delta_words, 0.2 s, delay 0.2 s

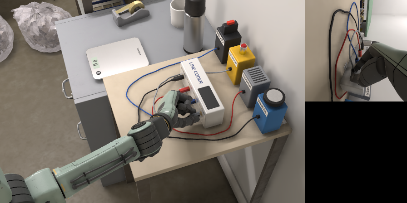R 78 980 680, 78 58 24, -27 -3 96, 0, tips 20 43 149, 21 70 151, 8 54 75, -14 51 68. Camera 1029, -3 80 60, 100 4 0

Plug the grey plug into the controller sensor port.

R right 9 away 1 tipaway 0 close 1t504538483i507462481m500500501r500499500
